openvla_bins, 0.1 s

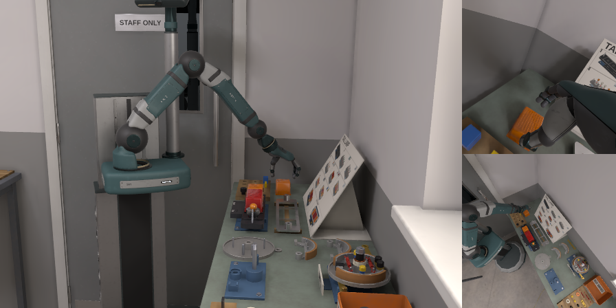R 214 82 2105, 0 88 47, 100 2 -3, 71, tips 15 4 124, 24 90 125, 6 89 125. Base. Camera 627, 1 -97 -23

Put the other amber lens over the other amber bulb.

128 130 128 128 128 128 187 128 128 128 128 128 128 128 128 128 128 128 128
